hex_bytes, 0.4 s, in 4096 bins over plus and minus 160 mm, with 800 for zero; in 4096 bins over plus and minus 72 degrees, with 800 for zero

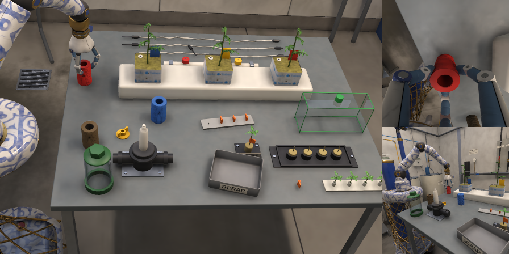R -303 1247 1499, 1 100 0, 75 0 -66, 46, tips 0 -31 146, 27 15 146, -26 15 147. Base. Camera 1326, 6 72 69, 100 -9 0

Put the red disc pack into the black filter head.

7FA809762800800800CBE8008BE78A73978D74A8D478473B800800800
